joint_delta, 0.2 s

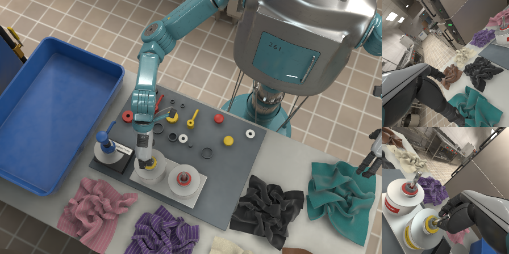R joints 59 37 -42 78 52 -69 7, 617 -276 1078, 3 -1 -100, 95 30 2, 8, tips 15 35 124, 24 57 125, 6 59 125. L joints 85 80 -54 134 79 -89 52, 381 318 1244, 0 0 -100, -100 0 0, 96, tips 15 12 123, 21 -106 124, 4 -106 125. Torso joints 423. Base. Camera 868 -6 2198, -34 -16 -93, -43 90 0

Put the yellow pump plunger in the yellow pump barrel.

R500500500500500500500513t500492500i500510500m500509500
